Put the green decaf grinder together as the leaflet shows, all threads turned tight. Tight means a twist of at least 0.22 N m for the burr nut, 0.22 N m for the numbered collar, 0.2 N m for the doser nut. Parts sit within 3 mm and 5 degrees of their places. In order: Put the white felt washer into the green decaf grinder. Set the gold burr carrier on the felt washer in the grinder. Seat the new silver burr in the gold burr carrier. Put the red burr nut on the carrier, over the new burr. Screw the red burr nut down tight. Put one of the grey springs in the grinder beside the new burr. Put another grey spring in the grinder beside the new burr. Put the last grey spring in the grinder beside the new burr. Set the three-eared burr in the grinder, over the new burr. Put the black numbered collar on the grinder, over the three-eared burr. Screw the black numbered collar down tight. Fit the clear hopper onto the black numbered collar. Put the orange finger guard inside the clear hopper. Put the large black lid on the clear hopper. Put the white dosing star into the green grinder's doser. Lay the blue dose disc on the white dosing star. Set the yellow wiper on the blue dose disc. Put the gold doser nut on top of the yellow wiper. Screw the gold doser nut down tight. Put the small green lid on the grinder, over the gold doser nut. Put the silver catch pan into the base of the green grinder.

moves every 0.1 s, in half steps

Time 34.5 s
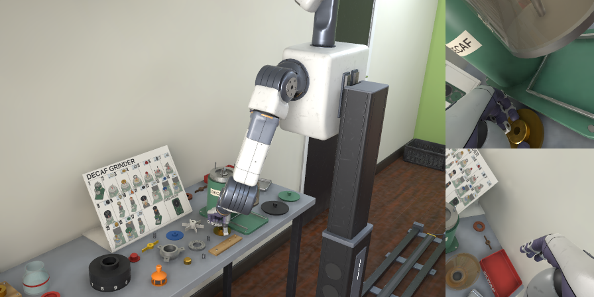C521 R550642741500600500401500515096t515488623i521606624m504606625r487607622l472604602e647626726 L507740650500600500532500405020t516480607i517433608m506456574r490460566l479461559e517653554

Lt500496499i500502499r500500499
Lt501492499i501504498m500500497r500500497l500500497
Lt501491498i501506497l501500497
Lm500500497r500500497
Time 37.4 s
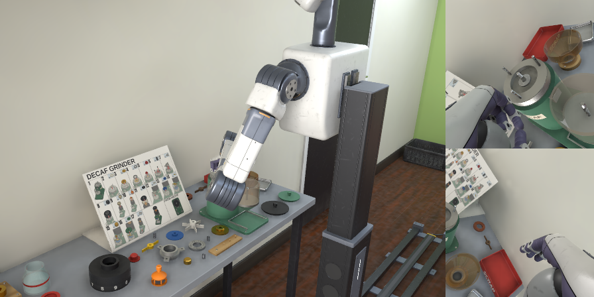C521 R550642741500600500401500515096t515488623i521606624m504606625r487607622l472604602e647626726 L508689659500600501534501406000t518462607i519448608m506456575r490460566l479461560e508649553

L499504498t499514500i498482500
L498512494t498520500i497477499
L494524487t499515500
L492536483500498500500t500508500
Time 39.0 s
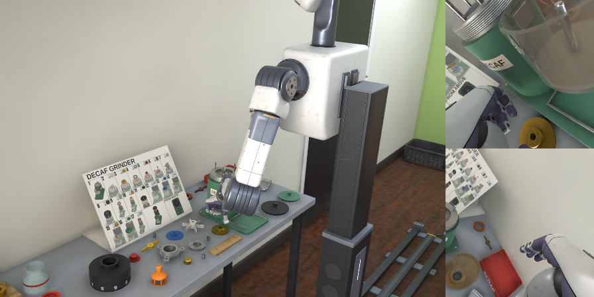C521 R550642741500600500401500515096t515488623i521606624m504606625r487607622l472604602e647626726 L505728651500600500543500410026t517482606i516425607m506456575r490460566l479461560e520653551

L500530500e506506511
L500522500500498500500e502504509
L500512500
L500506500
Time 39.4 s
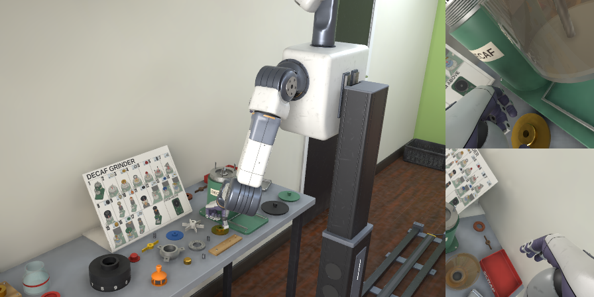C521 R550642741500600500401500515096t515488623i521606624m504606625r487607622l472604602e647626726 L505734651500600500544500410026t517482606i516425607m506456575r490460566l479461560e521653553

hold
L500500500
hold
L500504500
L498516501
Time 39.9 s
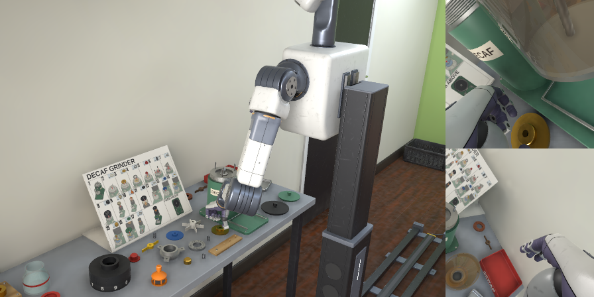C521 R550642741500600500401500515096t515488623i521606624m504606625r487607622l472604602e647626726 L505734651500600500544500410026t517482606i516425607m506456575r490460566l479461560e521654553

L498526501
L498530501
L500524500
L500514500
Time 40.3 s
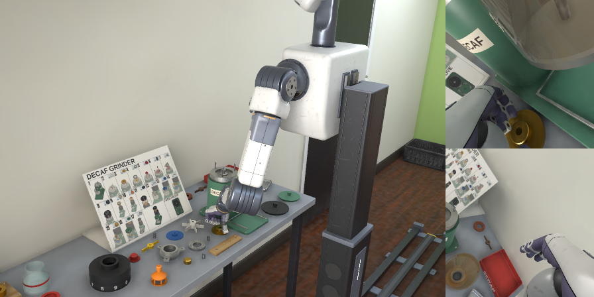C521 R550642741500600500401500515096t515488623i521606624m504606625r487607622l472604602e647626726 L505739651500600500544500410026t517482606i516425607m506456575r490460566l479461560e522655555

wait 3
L500502500
Lt500499500i500502500
Lt500496500i500505500
Lt500496500
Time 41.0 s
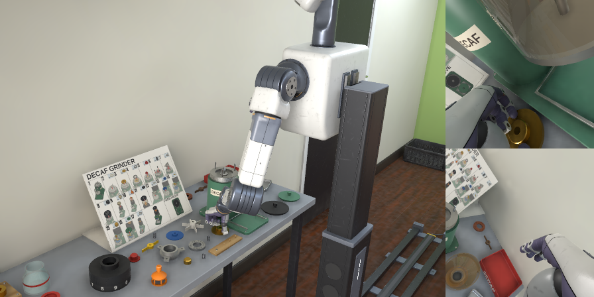C521 R550642741500600500401500515096t515488623i521606624m504606625r487607622l472604602e647626726 L505740651500600500544500410023t516480606i517428607m506456575r490460566l479461560e522655556

Lt500496500i500504500
Li500504500
Li500504500
Lt501497500i501504501
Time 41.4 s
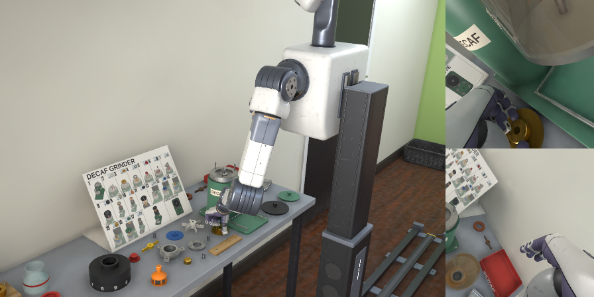C521 R550642741500600500401500515096t515488623i521606624m504606625r487607622l472604602e647626726 L505740651500600500544500410018t516477606i517432607m506456575r490460566l479461560e522655556

L500502500t500502500i500504501
Lt500499500i500501500m500500499
Lt500496499i500503499m500500497r500500498l500500498
Lt501492498i501505498r500500497
Lt501493498i501506498m500500497l501500497
Lt501492497i501508497m500500497r500500497
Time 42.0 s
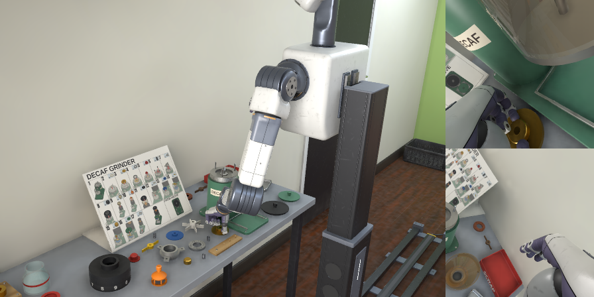C521 R550642741500600500401500515096t515488623i521606624m504606625r487607622l472604602e647626726 L505740651500600500544500410016t517475606i517434607m506456572r490460564l479461558e522655556

Lm500500497r500500497l501499497
Lm500500497
Lm500500497r500500497l500500498
L500498500m500500497l500500498
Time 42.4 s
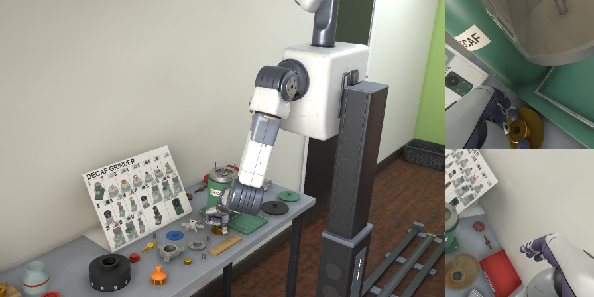C521 R550642741500600500401500515096t515488623i521606624m504606625r487607622l472604602e647626726 L505740651500600500544500410015t517475606i517433607m506456568r490460561l479460555e522655556

L500490500m500500497r500499497l500500498
L500476500
L500450500501502502500m500500497r500499498l500499498
L500422503
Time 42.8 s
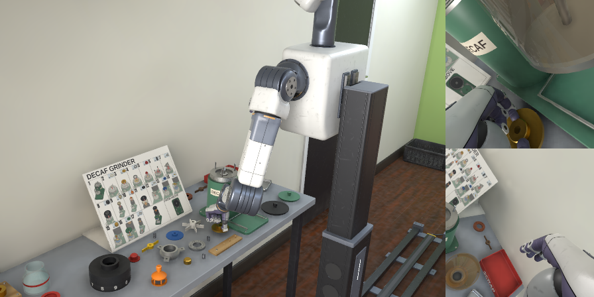C521 R550642741500600500401500515096t515488623i521606624m504606625r487607622l472604602e647626726 L505736651500600500544500410015t518474606i517433608m506456564r490459558l479460552e521654554

L501392504500502500500
L503374510500502500500i502509496m500499499r499499499l500499499
L504368515500504500500
L505368522500506500500e460486501
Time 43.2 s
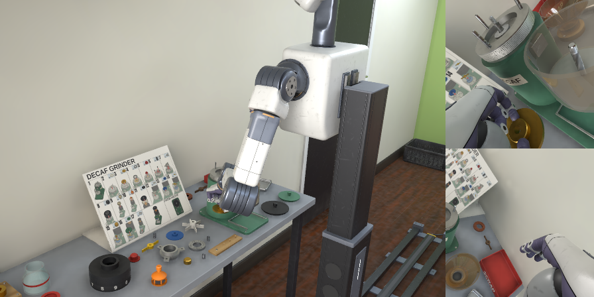C521 R550642741500600500401500515096t515488623i521606624m504606625r487607622l472604602e647626726 L505717652499600500543501410015t518474606i517433608m506455563r490458556l478458551e517651549

L505370529t499493498r500498499e458492518
L507374538499506498500
L510378548
L512384562500506500500
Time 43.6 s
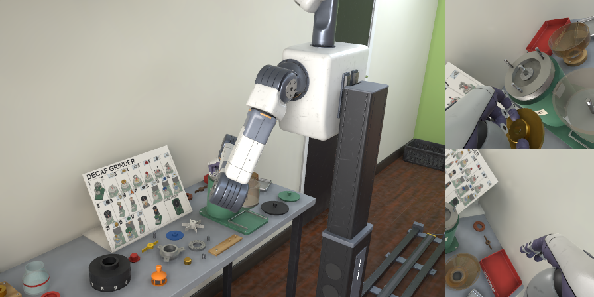C521 R550642741500600500401500515096t515488623i521606624m504606625r487607622l472604602e647626726 L506689659500600500540500408015t517474607i518433608m506455562r490457555l478458551e509650554

L515402583
L513426597500504500500
L508468603499504498500
L499506595
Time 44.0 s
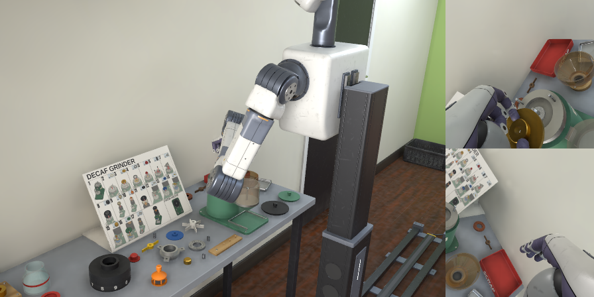C521 R550642741500600500401500515096t515488623i521606624m504606625r487607622l472604602e647626726 L509675674500600500537500407015t517474607i518433608m506455562r490457555l478458551e507653576

L490538574500502500500
L486550547
L489550522
L495538507
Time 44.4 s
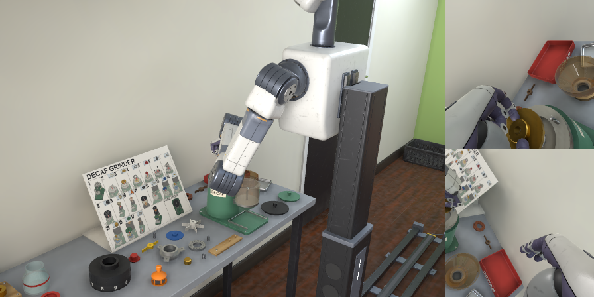C521 R550642741500600500401500515096t515488623i521606624m504606625r487607622l472604602e647626726 L507682688500600499536499407015t517474607i518433608m506455562r490457555l478458551e508653585

L499520498
hold
hold
hold
L500500500
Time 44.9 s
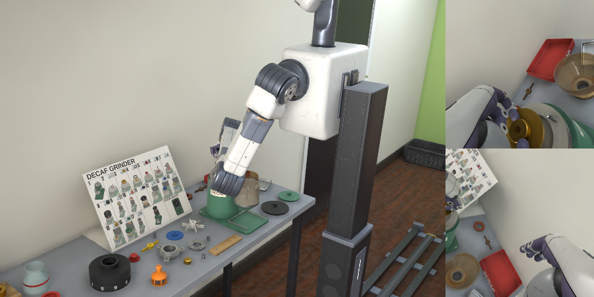C521 R550642741500600500401500515096t515488623i521606624m504606625r487607622l472604602e647626726 L507685688500600500536500407015t517474607i518433608m506455562r490457555l478458551e509654584

hold
L501502502
L501506502500502500500
L500510500
